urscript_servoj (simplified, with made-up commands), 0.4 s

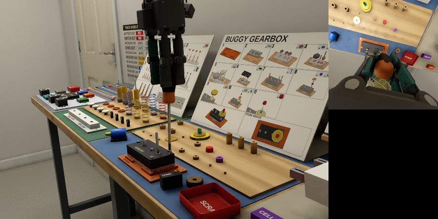R joints 92 42 90 107 -89 -91 -93, 720 -124 199, 1 0 -100, -37 -93 0, 30. Torso joints 714. Camera 214 -556 291, 73 64 -24, 65 -76 -6
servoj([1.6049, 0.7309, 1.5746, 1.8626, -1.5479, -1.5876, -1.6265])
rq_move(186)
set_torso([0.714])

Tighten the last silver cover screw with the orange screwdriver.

servoj([1.6433, 0.7382, 1.5203, 1.8659, -1.5198, -1.5484, -0.9921])
rq_move(207)
